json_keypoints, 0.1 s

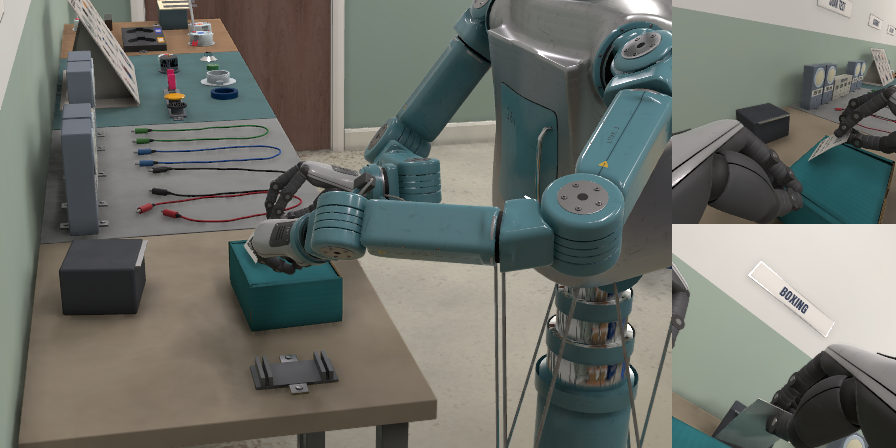R 538 0 134, 78 -1 -62, 61 -19 77, 0, tips 15 42 124, 22 51 125, 4 54 125. L 548 132 120, -34 -62 -71, -84 54 -7, 0, tips 15 -42 124, 21 -51 125, 4 -49 125. Base. Camera 880 1497 724, -26 -90 -36, -96 28 0
{"right": {"points": [444.6, 1.9, 208.9, 532.4, 2.2, 126.5, 544.6, -1.5, 141.9], "thumb": [15.1, 41.8, 123.5], "index": [22.0, 50.6, 125.1], "middle": [4.0, 54.3, 124.8]}, "left": {"points": [589.1, 206.0, 205.5, 540.0, 137.5, 119.5, 556.7, 126.7, 120.9], "thumb": [14.9, -41.6, 124.2], "index": [21.2, -51.3, 125.5], "middle": [4.3, -49.4, 124.6]}, "base": [0.0, 0.0, 0.000]}

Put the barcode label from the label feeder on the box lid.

{"right": {"points": [430.3, 6.7, 204.9, 518.7, 6.9, 123.2, 530.8, 3.3, 138.7], "thumb": [16.0, 51.4, 120.1], "index": [20.5, 42.0, 121.4], "middle": [3.8, 51.1, 123.7]}, "left": {"points": [589.2, 206.2, 206.0, 540.2, 137.8, 120.0, 556.9, 127.0, 121.3], "thumb": [15.8, -44.3, 123.6], "index": [21.0, -48.9, 124.4], "middle": [4.4, -48.5, 123.7]}, "base": [0.1, 0.0, 0.000]}
